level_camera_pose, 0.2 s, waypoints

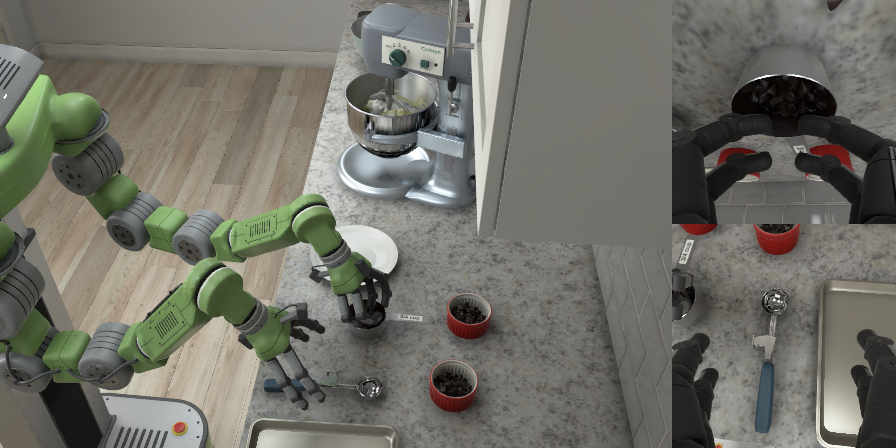R -76 1022 787, 57 82 1, 2 0 -100, 126, tips 19 -74 146, 18 74 147, -18 73 147, -18 -74 147. L 49 1088 961, 49 84 -22, 41 0 91, 20, tips 18 18 131, 18 -18 131, -18 -18 131, -18 18 131. Camera 1136, -2 66 75, 100 3 0
R481755447557582501502500400126t500500500i500500500m500500500r500500500 L512772490549584478541500591020t500500500i500500500m500500500r500500500

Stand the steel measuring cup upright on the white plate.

R481755448557582501502500400112t499513500i500490500m500490500r500510500 L511767493549585479540500592020
